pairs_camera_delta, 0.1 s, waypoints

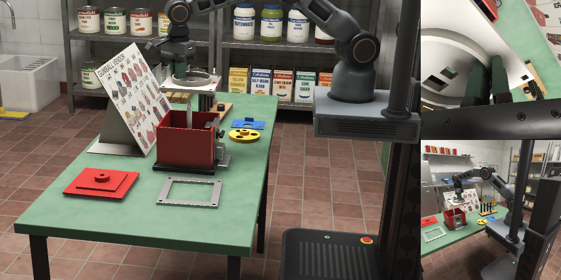R -98 -202 1784, -2 93 37, -77 -25 58, 8. Base. Camera 718, 2 -93 -37

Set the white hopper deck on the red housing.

position x=-4 y=+28 z=-53 rotation rx=-0.3 ry=-0.1 rz=+0.0 grip=-8 | base forward=+0 left=+0 turn_left=+0.0
